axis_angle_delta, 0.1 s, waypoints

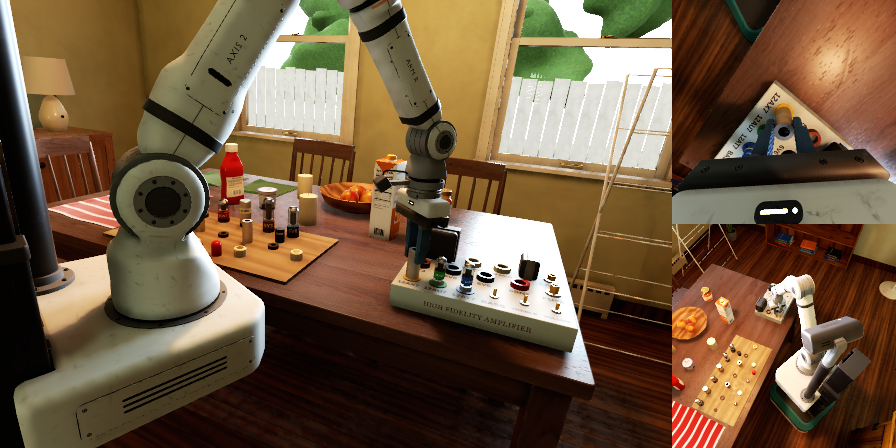R 493 -120 101, 0 0 -100, 36 93 0, 26. Base. Camera -117 -536 400, 65 69 -32, 74 -67 6

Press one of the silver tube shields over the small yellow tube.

position: 0.0 0.0 -1.2; rotation: -0.20 -0.35 0.92 0.5; gripper: 0.0
base: 0.1 0.0 0.0
